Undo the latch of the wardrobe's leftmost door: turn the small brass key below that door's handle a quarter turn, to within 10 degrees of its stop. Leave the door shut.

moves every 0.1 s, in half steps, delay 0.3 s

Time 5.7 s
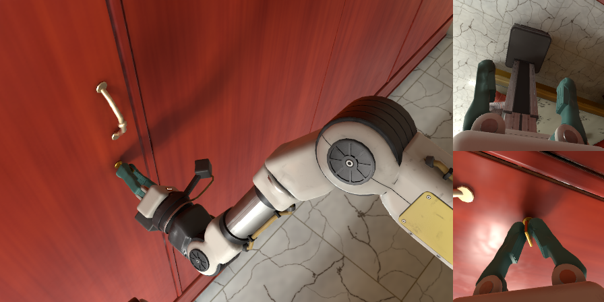C558 R461680354427500568532588535003e540613323 L483657270500600500557500582072e525561219

R500496497481500518500
hold
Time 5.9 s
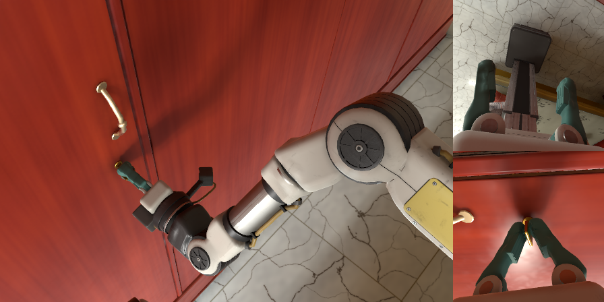C558 R461680354427500568510599511003e544616327 L483657270500600500557500582072e525561219

hold
hold
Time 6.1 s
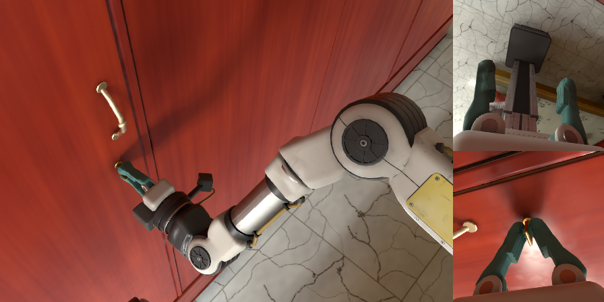C558 R461680354427500568499600499003e546617329 L483657270500600500557500582072e525561219

R500496497502498501512
hold
